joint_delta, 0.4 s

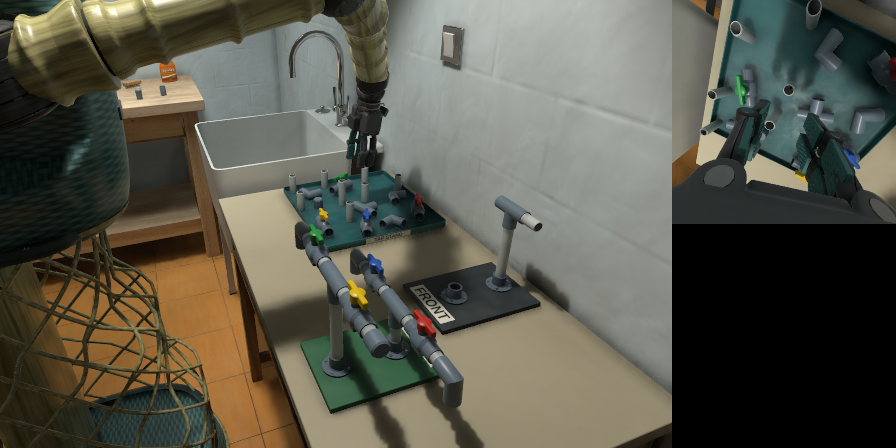R joints 105 2 50 77 -53 -53 -133, 786 165 159, -9 14 -99, 13 -98 -15, 47. Torso joints 752. Base. Camera 278 -1031 653, 30 82 -48, 94 -35 -2

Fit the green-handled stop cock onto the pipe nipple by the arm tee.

R464389489426446480452500 B500500500
